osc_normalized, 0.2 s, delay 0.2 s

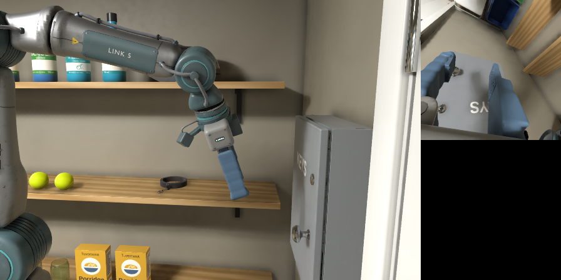R 440 -212 189, 42 1 -91, 55 79 27, 66. Camera -24 -711 378, 61 77 -16, 78 -62 0

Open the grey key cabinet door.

[0.031, -0.200, -0.119, -0.013, -0.092, -0.116, -0.40]
